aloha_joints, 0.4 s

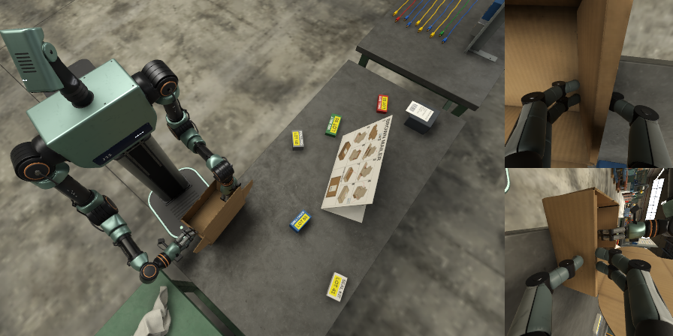R joints 12 1 70 65 -96 -103, 434 -32 874, -16 90 -41, -9 40 91, 17, tips 0 -17 145, 12 17 146, -12 17 146. L joints -9 -2 109 0 -92 -79, 399 218 825, 13 -4 -99, -19 98 -7, 27, tips 0 24 144, 12 -21 145, -12 -19 145. Torso joints 805. Base. Camera 824 71 2093, -34 23 -91, 65 75 -6
[-0.153, -0.039, 1.895, 0.008, -1.607, -1.387, 0.21, 0.000, 0.024, 0.144, 0.012, -0.021, 0.145, -0.012, -0.019, 0.145, 0.202, 0.012, 1.218, 1.141, -1.673, -1.797, 0.13, 0.000, -0.017, 0.145, 0.012, 0.017, 0.146, -0.012, 0.017, 0.146, 0.805, 0.000, 0.000, 0.000]

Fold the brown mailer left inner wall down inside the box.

[-0.155, -0.017, 1.890, 0.033, -1.602, -1.380, 0.07, 0.000, 0.011, 0.141, 0.012, -0.011, 0.143, -0.012, -0.007, 0.143, 0.202, 0.010, 1.213, 1.124, -1.667, -1.796, 0.01, 0.000, -0.017, 0.145, 0.012, 0.005, 0.143, -0.012, 0.011, 0.144, 0.804, 0.000, 0.000, 0.000]
